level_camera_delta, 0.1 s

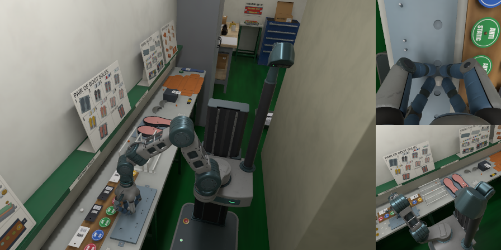R -231 965 687, -3 99 -11, -57 8 82, 21, tips 0 -19 156, 16 0 155, 0 21 156, -21 0 157. Base. Camera 1855, 3 56 83, 100 -5 0

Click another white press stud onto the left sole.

R501497501481500503485t500500500i499500500m500495498r505500498 B500500500
